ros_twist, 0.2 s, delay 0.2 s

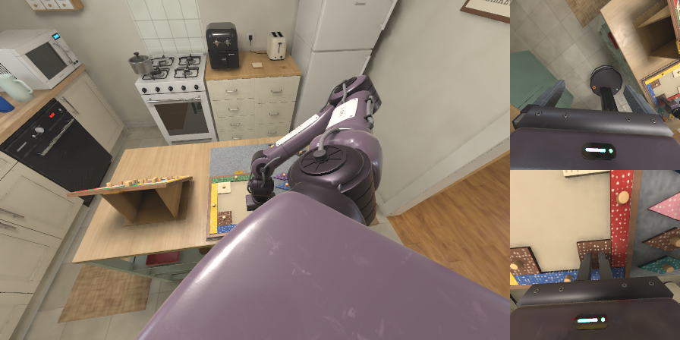R 237 -325 43, -1 0 -100, -77 -64 0, 13. L 511 222 452, 0 0 -100, 0 -100 0, 110. Base. Head -57 52. Camera 96 -64 719, 33 -51 -79, -84 -54 0

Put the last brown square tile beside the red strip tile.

right_twist: {linear: {x: 0.000, y: 0.000, z: -0.004}, angular: {x: -0.02, y: -0.01, z: 0.00}}
right_gripper: {position: 0.032}
left_twist: {linear: {x: -0.002, y: 0.000, z: 0.001}, angular: {x: 0.00, y: 0.00, z: 0.00}}
left_gripper: {position: 0.110}
cmd_vel: {linear: {x: 0.000, y: 0.000}, angular: {z: 0.00}}
head: {pan: 0.00, tilt: 0.00}
